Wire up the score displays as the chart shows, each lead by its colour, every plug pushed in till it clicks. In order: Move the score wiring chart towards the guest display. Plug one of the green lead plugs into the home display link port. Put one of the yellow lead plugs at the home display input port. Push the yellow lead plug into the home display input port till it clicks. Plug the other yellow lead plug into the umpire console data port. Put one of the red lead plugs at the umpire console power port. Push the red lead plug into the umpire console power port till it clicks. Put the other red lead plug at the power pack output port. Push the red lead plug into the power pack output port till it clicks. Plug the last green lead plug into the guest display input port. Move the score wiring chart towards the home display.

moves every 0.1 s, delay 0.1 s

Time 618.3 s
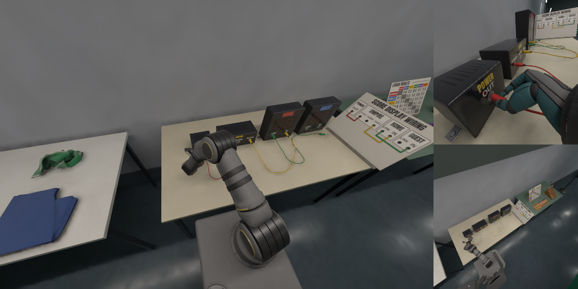C549 R476678390475562575595500532003t512527604i514546605m506538553e498586322 E486549

R499500504
R500500502
R500500501
R500500501
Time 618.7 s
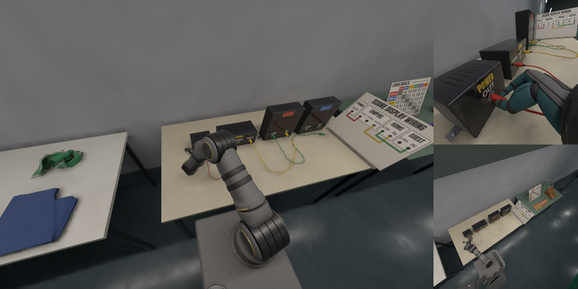C549 R476678390475561575595500532003t513527604i514546605m506538553e498585322 E486549

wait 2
Rt503514495i502488495
Rt501505499i501496499
Rt500499500i500501500
Rt500499500i500501500
Rt500498500i500501500
Rt500498500i500502500
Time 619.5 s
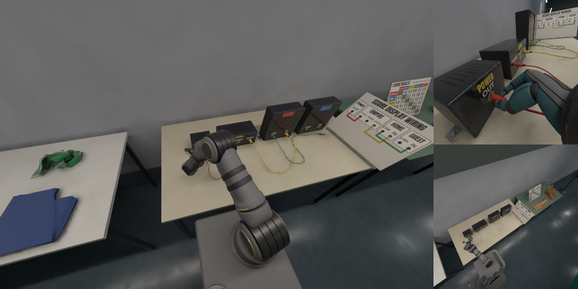C549 R476678390475561575595500532005t513525604i513549606m506538553e498585322 E486549

Rt500494500i499507500m500500501
Rt500495500i499509499m500500502
Rt500498500i499507499m500499506
Rt500501500i500503500m500499503
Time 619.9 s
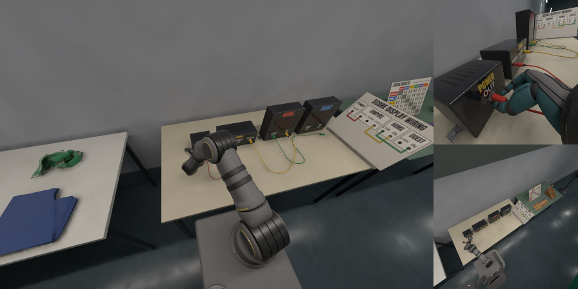C549 R476678390475561575595500532014t513520604i513556605m506538554e498586322 E486549

Rm500499505
Ri500499500m500500505
R500500499i500499500
R500500498m500500502
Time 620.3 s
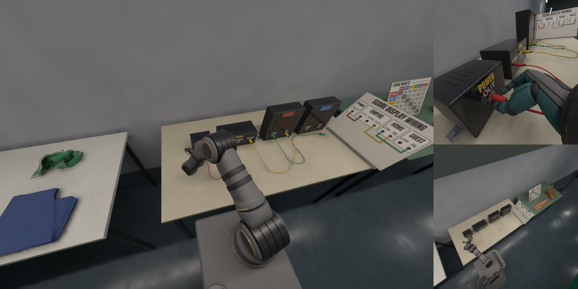C549 R476678390475561575595500532013t513522604i513557605m506536561e498586322 E486549

R499500496m500500501
hold
hold
hold
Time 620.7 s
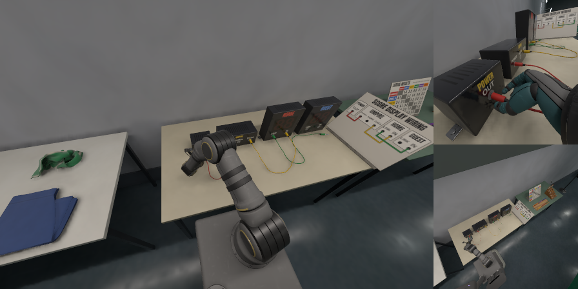C549 R476679389475561575595500532012t513522604i513557605m506536562e498585322 E486549

hold
R500500500
R500501499
hold
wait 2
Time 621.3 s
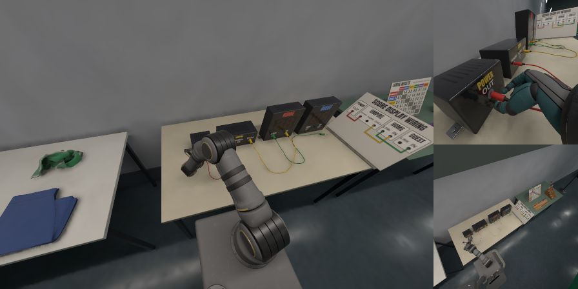C549 R476679388475561575595500532012t513522604i513557605m506536562e498586322 E486549

Rt500503500i500497500
Rt500505500i500495500
Ri500495500
Rt500504500i500495500
Rt500504500i500499500
